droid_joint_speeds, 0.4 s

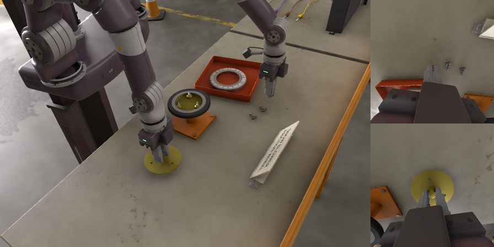R joints 5 21 50 100 -1 8 7, 358 -217 52, 0 0 -100, -19 -98 0, 20. L joints -2 65 10 59 0 45 -11, 588 167 57, 1 0 -100, -24 -97 0, 3. Torso joints 830. Base. Camera 724 -712 750, -35 63 -69, 91 40 -9

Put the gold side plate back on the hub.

[-0.43, -0.44, -0.22, 0.27, 0.06, 0.37, 0.36, 1.00, 0.00, 0.01, 0.00, -0.01, 0.00, 0.01, 0.00, 1.00, 0.000, 0.000, 0.000, 0.000]
